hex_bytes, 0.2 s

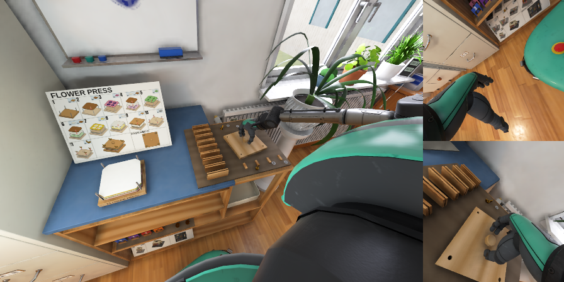R 188 521 537, 2 100 0, -42 1 91, 45, tips 15 17 125, 24 77 126, 6 77 125, -10 40 66, -22 39 59. L -328 912 -265, 2 92 -39, 52 -34 -78, 96, tips 15 12 123, 21 -106 124, 4 -106 125, -13 -107 122, -28 -104 102. Base. Head -33 43. Camera 1369, 2 72 70, 100 -3 0

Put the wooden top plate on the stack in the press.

7FF7FF82E80080080087A800800800800800800800800800800800800800800800800800800800800800000800800800800800800800800800800800800800800800800800800800800
